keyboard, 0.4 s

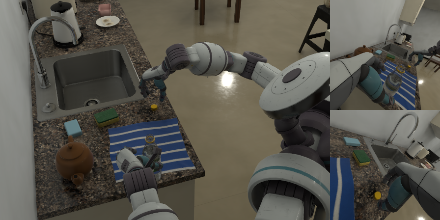R -86 1008 1295, 0 100 0, -84 0 54, 59, tips 22 18 153, 34 97 155, 9 98 155. L -103 936 849, 38 67 63, 85 1 -52, 88, tips 22 -3 154, 30 -112 155, 6 -111 154. Camera 1085, -2 65 76, 100 4 0

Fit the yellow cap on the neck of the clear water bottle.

R> a1 f44 s1 k1 x17 index 0 -2 0 middle 0 -3 0 L> d14 f32 w31 x4 thumb 0 1 0 index 0 1 0
